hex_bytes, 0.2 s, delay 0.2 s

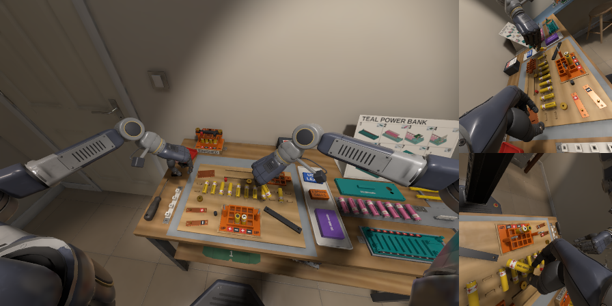R 121 469 333, 2 94 34, -87 18 -45, 5, tips 15 32 124, 16 59 125, 7 45 63, -10 43 56, -22 42 51. L -178 469 379, 0 100 0, -98 0 -22, 11, tips 15 -29 125, 15 -65 125, 7 -43 74, -10 -40 66, -22 -39 59. Base. Camera 1455, 0 69 72, 100 0 0

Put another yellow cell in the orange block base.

83B82E7A29217BCA80FFF800800800800800800800800800800800800800800800800800800800800800E40800800800800800800800800800800800800800800800800800800
